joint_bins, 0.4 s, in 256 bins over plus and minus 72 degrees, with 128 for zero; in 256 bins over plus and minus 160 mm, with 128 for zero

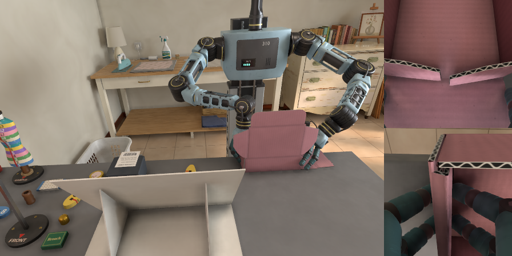R joints 57 35 -76 98 54 -87 -30, 482 -130 781, 14 -5 -99, -1 100 -5, 4, tips 19 -11 130, 19 9 127, -19 9 128, -19 -11 130. L joints 55 47 -79 88 108 -49 22, 480 88 782, 1 -69 -72, -100 -1 0, 112, tips 18 74 127, 19 -79 124, -19 -73 126, -19 69 128. Torso joints 658. Base. Camera 1236 -294 1332, -88 -3 -47, -1 100 -6

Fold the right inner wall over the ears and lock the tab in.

130 122 124 123 124 120 131 0 128 128 128 128 129 129 128 129 129 128 129 127 128 128 128 128 128 128 128 255 128 128 128 128 128 128 128 128 128 128 128 128 128 128 128 128
